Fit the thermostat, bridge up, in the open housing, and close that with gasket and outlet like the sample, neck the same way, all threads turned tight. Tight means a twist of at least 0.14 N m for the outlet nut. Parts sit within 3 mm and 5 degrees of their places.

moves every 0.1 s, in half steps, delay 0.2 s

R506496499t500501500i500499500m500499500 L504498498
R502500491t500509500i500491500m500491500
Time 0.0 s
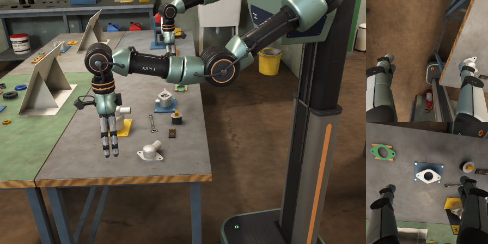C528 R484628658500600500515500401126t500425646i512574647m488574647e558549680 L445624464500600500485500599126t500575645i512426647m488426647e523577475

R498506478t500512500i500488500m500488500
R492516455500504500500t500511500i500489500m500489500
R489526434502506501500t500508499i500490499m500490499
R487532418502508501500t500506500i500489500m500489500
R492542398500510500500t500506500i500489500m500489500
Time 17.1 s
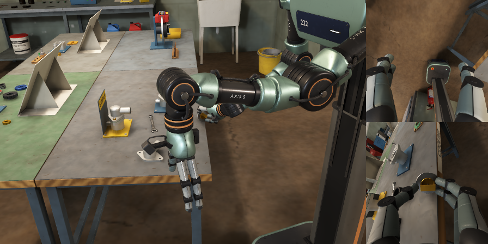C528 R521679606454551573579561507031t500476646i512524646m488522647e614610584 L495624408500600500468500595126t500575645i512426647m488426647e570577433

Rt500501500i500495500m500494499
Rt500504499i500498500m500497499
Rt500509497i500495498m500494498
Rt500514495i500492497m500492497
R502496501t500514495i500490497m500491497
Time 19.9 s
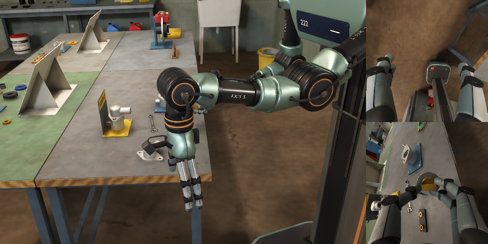C528 R510662598464560571578561487018t500482645i512523647m488512645e605612581 L495624408500600500468500595126t500575645i512426647m488426647e570577433

R490468474473526502500
R487470469473526502500
R477474461472528500500m500501501
R472480455472528500500
R466486450473526502500
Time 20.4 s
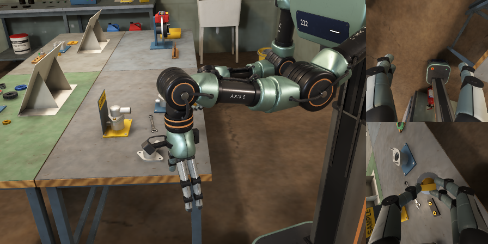C528 R506655590480576561570555455018t500482645i512523647m488512645e594612581 L495623408500600500468500595126t500575645i512426647m488426647e570577433

R464488448473526502500
R464490448473528502500
R464488448472528500500
R466490450472526500500
R466490450473526502500
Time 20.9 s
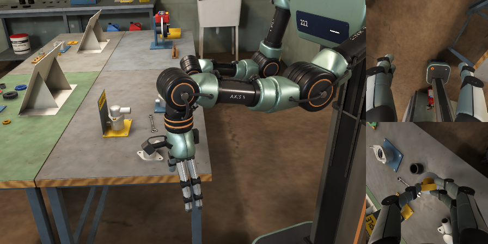C528 R497653576492589545556541428018t500482645i512523647m488513646e577611576 L495624408500600500468500595126t500575645i512426647m488426647e570577433

R466490450472526503500
R466490450470528502500
R466490450472528500500
R466490450473526502500
R466490450473526502500
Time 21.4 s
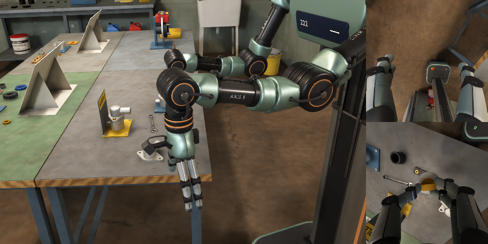C528 R488651563499597523535522409018t500482645i512523647m488513646e564607573 L495624408500600500468500595126t500575645i512426647m488426647e570577433

R468492451473526502500
R473492457476522501500
R478492467480518502500
R489494481489510501500
R498496493
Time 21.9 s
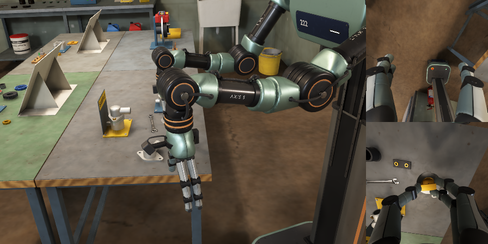C528 R479650550500600501514501401018t500482645i512523647m488513646e556603571 L495624408500600500468500595126t500575645i512426647m488426647e570577433

R503498500499500502500
hold
hold
hold
B499495499
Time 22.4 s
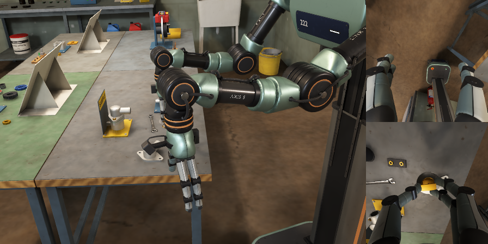C528 R479650550500600500514500401018t500482645i512523647m488513646e556603571 L495624408500600500468500595126t500575645i512426647m488426647e570577433

B498485496
B497472493
B495461490
B494452487
R500500510 B493445485
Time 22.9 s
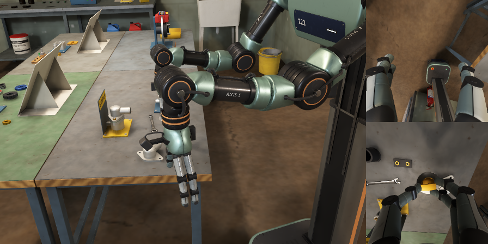C528 R478650561500600501512501401018t500482645i512523647m488513646e555603582 L491624419500600501470499595126t500575645i512426647m488426647e566577444

B492437484
B491433483
B491431482
B491429481
B491431482
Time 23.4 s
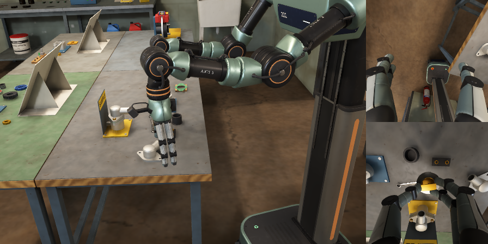C528 R475650602500600500506500400018t500482645i512523647m488513646e553603618 L480624460500600500475500597126t500575645i512426647m488426647e556577479

B491436483
B492439484
B493446486
B494456488
B495466490
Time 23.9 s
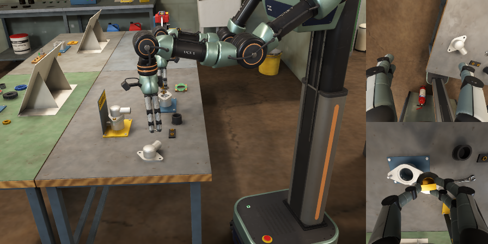C528 R474650645500600500501500400018t500482645i512523647m488513646e553603655 L471623502500600500481500598126t500575645i512426647m488426647e549577516

B497478494
B499488497
hold
hold
hold
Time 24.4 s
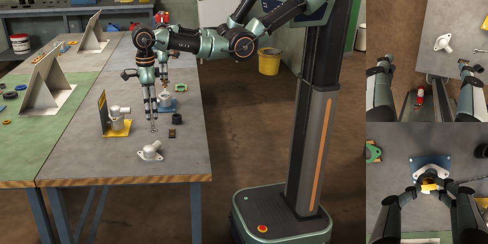C528 R475650658500600500498500400018t500482645i512523647m488513646e554603666 L468623515500600500483500599126t500575645i512426647m488426647e546577528

hold
hold
R501512498498504496500
R499528492498506493500
R497548488498506493500
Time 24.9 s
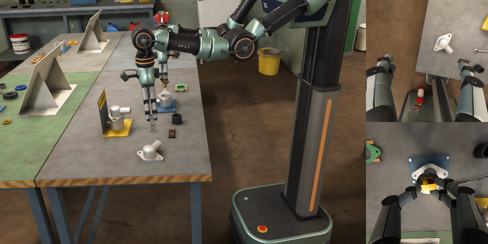C528 R475651657501600500498500400018t500482645i512523647m488513646e553602666 L468623515500600500483500599126t500575645i512426647m488426647e546577528

R498560490499506494500
R499560494
R501548498
R503530500500500500500t500510496i500482493m500501500
R503516500
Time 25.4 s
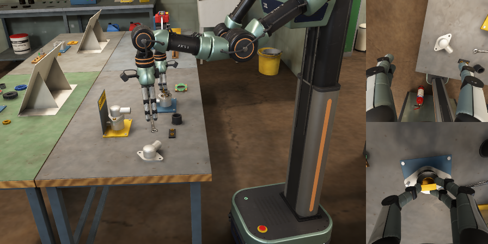C528 R474665655505600499494499400018t500482645i512523647m488513646e551601663 L468624515500600500483500599126t500575645i512426647m488426647e546577528

hold
R503500500i500484494m500501501
hold
hold
Rt500508497i500487495
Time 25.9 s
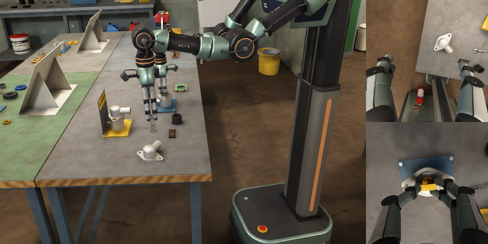C528 R474667655506600499494499400019t500481645i512522646m488513646e550601663 L468624515500600500483500599126t500575645i512426647m488426647e546577528

Rt500503499i500496499
Rt500499500i500501500m500501500
Rt500498500i500502500m500503500
Rt500497500i500503500m500504500
Rt500496500i500504500m500506500
Rt500488500i500512500m500520500
Rt500481500i500519500m500528500
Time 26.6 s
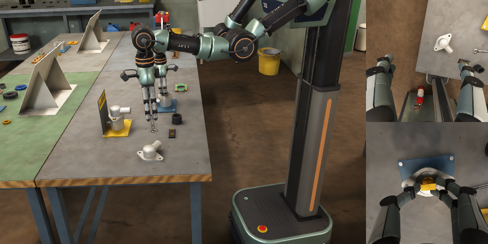C528 R474667655506600499494499400026t500478645i512526646m488515646e550601663 L468624515500600500483500599126t500575645i512426647m488426647e546577528

Rt500475500i500524500m500532500
Rt500474500i500527500m500529500
Rt500460498i500534499m500525500 L503498500
Rt500453495i500540496m500519500
Rt500456493i500520498m500514500
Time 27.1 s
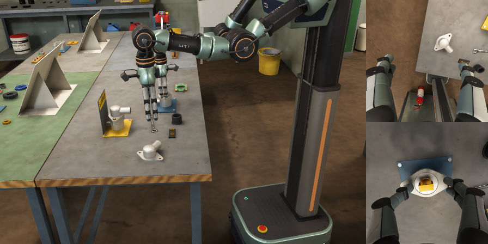C528 R474667653506600498494498400081t500459646i512556648m488556647e550601662 L469624514500600500483500599126t500575645i512426647m488426647e546577528

Rt500463491i500504500
Rt500467490i500495502
Rt500466488i500494501
hold
Rt500463486
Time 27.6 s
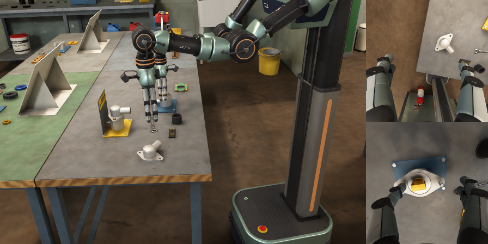C528 R474666651505600497494498400106t500447649i512571647m488570647e550601661 L469624514500600500483500599126t500575645i512426647m488426647e546577528

Rt500461486
Rt500460485
Rt500460485
Rt500460484
R500506541t500460484
Rt500459484
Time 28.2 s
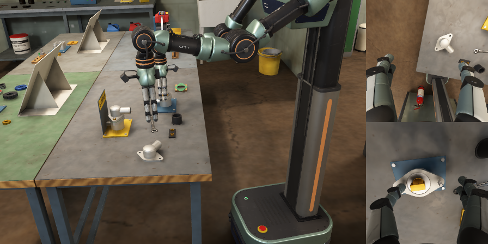C528 R474666650506600497494498400107t500446648i512570646m488570647e550601661 L469624514500600500483500599126t500575645i512426647m488426647e546577528

Rt500458484
Rt500457483
Rt500456483
Rt500456483
R501504544t500455482
R501492547t500455481
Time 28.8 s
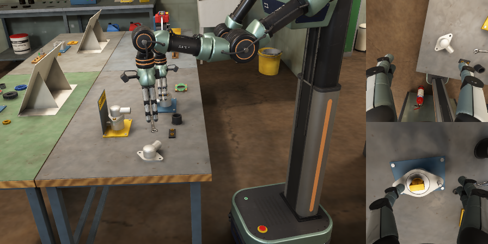C528 R474666649506600497494497400110t500443647i512570646m488570647e550601661 L469624513500600500483500599126t500575645i512426647m488426647e546577528

R502476552t500456480
R506460572t500456479
R516450595507498503500
R537466630t500452479
R546488619500496503500t500509506
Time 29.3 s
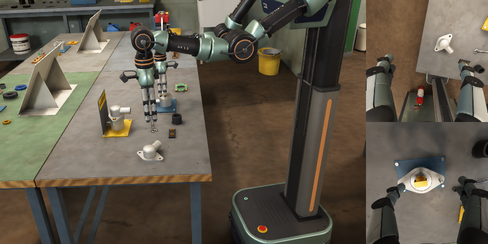C528 R476660660505600498494499400126t500410636i512570646m488570647e553602668 L468624514500600500483500599126t500575645i512426647m488426647e546577529

R548502623502496504500t500525515
R544510617502496504500t500526514
R545516620
R548520623500496503500
R544528615502496504500
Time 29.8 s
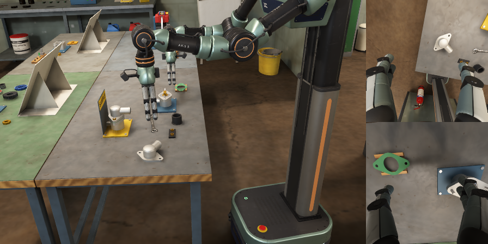C528 R487661691502600499497499400126t500426644i512570646m488570647e565599694 L468624515500600500483500599126t500575645i512426647m488426647e546577528

R540532604502496504500
R527530568
R515522535
R506512512
R505504504
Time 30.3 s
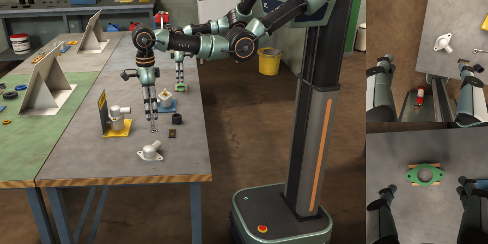C528 R495668712500600500499500400125t500428645i512570646m488570647e572593706 L469623515500600500483500599126t500575645i512426647m488426647e546577528

R504500501
hold
hold
hold
hold
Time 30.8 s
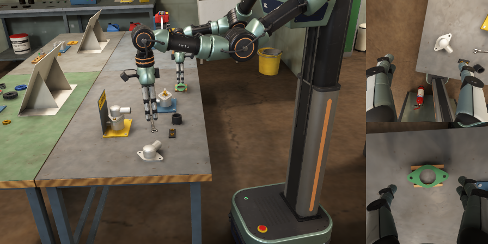C528 R495669713500600500499500400125t500428645i512570646m488570647e573593706 L468623515500600500483500599126t500575645i512426647m488426647e546577528

hold
hold
hold
R503496497
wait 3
R501508498
R503520497
R503538497
R501550498
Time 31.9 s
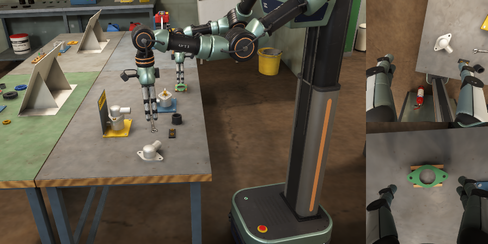C528 R495671712500600500499500400125t500428645i512570646m488570647e572594705 L468623515500600500483500599126t500575645i512426647m488426647e546577528

R501550498
R504542498
R503528500
R503516500
R501506498
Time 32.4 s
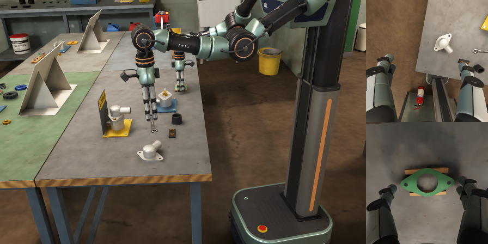C528 R495683712500600500499500400125t500428645i512570646m488570647e569597699 L468624515500600500483500599126t500575645i512426647m488426647e546577528

hold
hold
hold
Rt500506500i500494500m500495500
hold
Ri500495500
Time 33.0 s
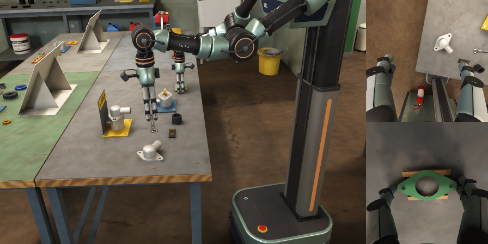C528 R495684712500600500499500400119t500431645i512567647m488568647e568597698 L468624515500600500483500599126t500575645i512426647m488426647e546577528

Rt500503500i500495500m500496500
Rt500498500i500495500m500496500
Ri500499500m500499500
Rt500504502i500499501
Rt500507502i500499501m500499501
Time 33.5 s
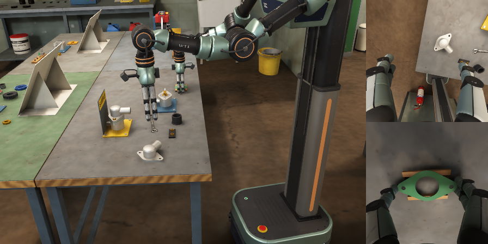C528 R495684712500600500499500400114t500431645i512562646m488563647e568597698 L468624515500600500483500599126t500575645i512426647m488426647e546577528

R503492500i500495501m500497501
R503484500i500494501m500495501
R503466497
R501442493
R496420479
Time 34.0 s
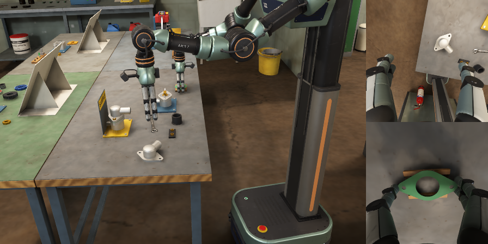C528 R495680712500600500499500400112t500434646i512562647m488563647e570597700 L468624515500600500483500599126t500575645i512426647m488426647e546577528

R487402456
R477404430
R469416408500502500500
R464438389
R461456379
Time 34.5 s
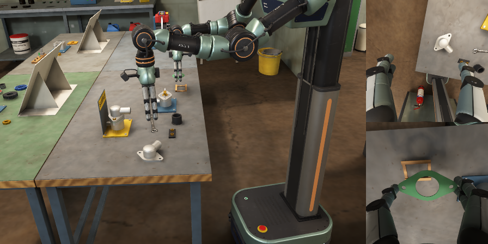C528 R490660699500600500499500400112t500434646i512562647m488563647e570596702 L469623515500600500483500599126t500575645i512426647m488426647e546577528

R458474374
R459490375
R461502379
R463514386
R472520411
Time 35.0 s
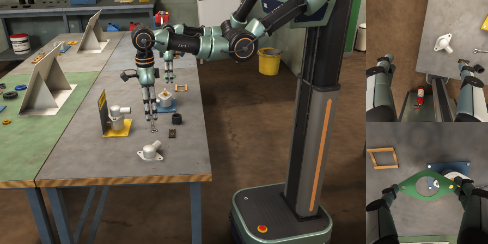C528 R478655665500600500498500400112t500434646i512562647m488563647e558603676 L468624515500600500483500599126t500575645i512426647m488426647e546577528

R484522446
R493516474
R499510492
R501504498499500502500
R503500500
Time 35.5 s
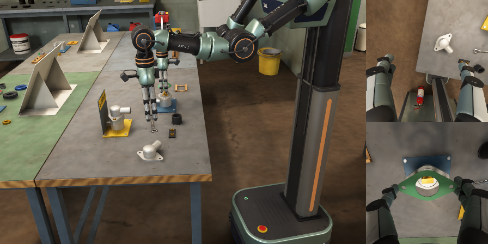C528 R474659655500600500498500400112t500434646i512562647m488563647e554603663 L468624515500600500483500599126t500575645i512426647m488426647e546577528

hold
hold
hold
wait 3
R502498501
hold
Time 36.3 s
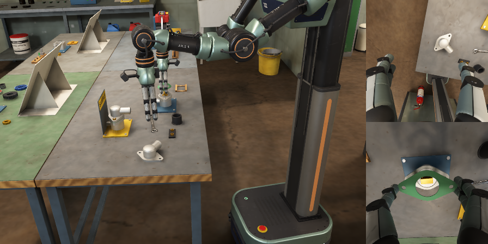C528 R474659655500600500499500400112t500434646i512562647m488563647e554603664 L468624515500600500483500599126t500575645i512426647m488426647e546577528

R502498501
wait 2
R503512500500498500500
R503528500500496500500
R503534500500496500500
R502532501
R503528500
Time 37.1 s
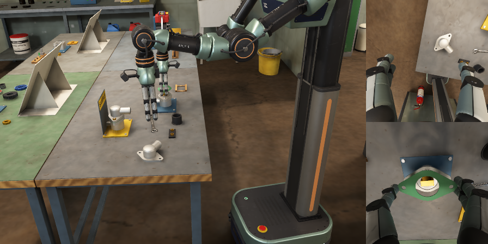C528 R474664655500600500501500400112t500434646i512562647m488563647e554603663 L468624515500600500483500599126t500575645i512426647m488426647e546577528

R503522500
R503518500
R501516498
R503510500
hold
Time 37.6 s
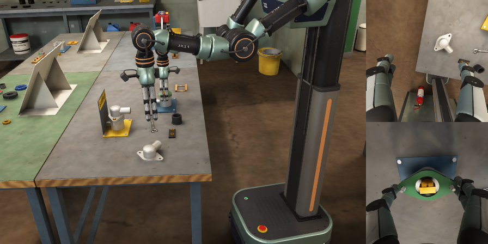C528 R474670655500600500501500400112t500434646i512562647m488563647e554603663 L468624515500600500483500599126t500575645i512426647m488426647e546577528

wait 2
R502500501t500502500i500498500m500498500
Rt500499500i500499500m500500501
Rt500498500i500501500m500502500
Rt500497500i500503500m500503500
Rt500497500i500504500m500504500
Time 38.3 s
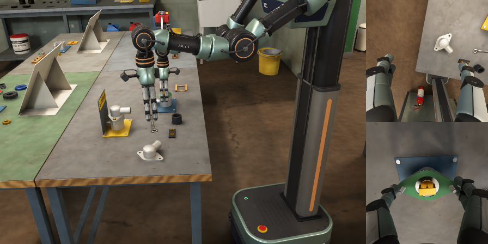C528 R474671655500600500501500400114t500432645i512563646m488564647e554603662 L468624515500600500483500599126t500575645i512426647m488426647e546577528

Rt500497500i500507500m500505500
Ri500505500
hold
hold
hold
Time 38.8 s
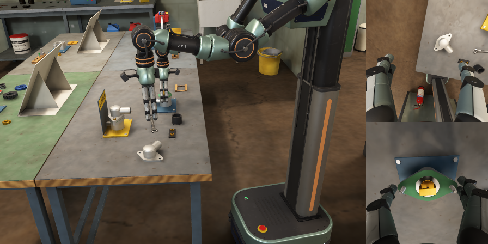C528 R474671655500600500501500400125t500428645i512570646m488570647e554603662 L468624515500600500483500599126t500575645i512426647m488426647e546577528

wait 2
R503490500
R503478500
R500460500
R496440499
R478434495
R452442492
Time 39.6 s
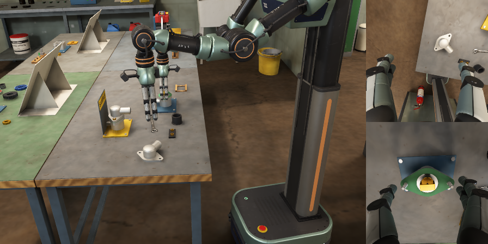C528 R474664655500600500501500400125t500428645i512570646m488570647e554603663 L468624515500600500483500599126t500575645i512426647m488426647e546577528

R441460491
R451476491500498500500
R471488495
R491492498
hold
